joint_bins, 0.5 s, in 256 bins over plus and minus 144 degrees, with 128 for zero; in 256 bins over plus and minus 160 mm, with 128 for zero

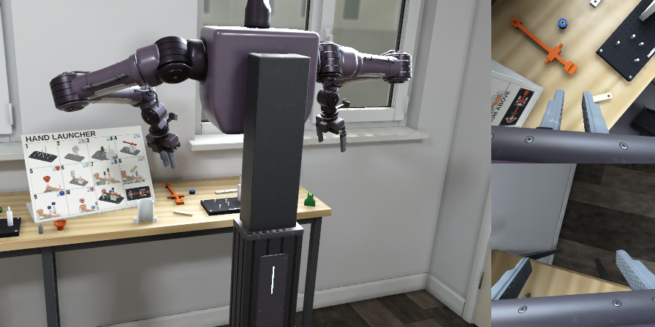R joints 69 82 -84 102 -70 -26 -2, 446 -495 210, 21 -30 -93, -93 -34 -10, 110. L joints 46 62 -67 118 -60 -22 -101, 417 162 173, 22 -30 -93, -79 -61 0, 23. Torso joints 830. Base. Camera -1239 487 709, 90 -33 -30, -33 -94 5

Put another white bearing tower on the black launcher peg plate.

127 122 128 128 124 125 137 162 128 128 128 128 128 128 128 54 128 128 128 128
